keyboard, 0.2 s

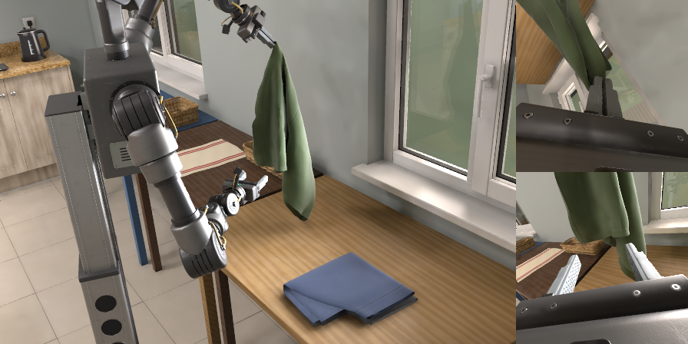R -76 816 1679, 44 2 90, 90 1 -44, 70. L 13 415 1862, 63 74 22, 36 -53 77, 3. Base. Camera 1836, -3 43 90, 100 8 0

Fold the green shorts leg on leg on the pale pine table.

R> a1 w1 k1 e1 L> a1 r1 w1 k6 q3 j3 x3
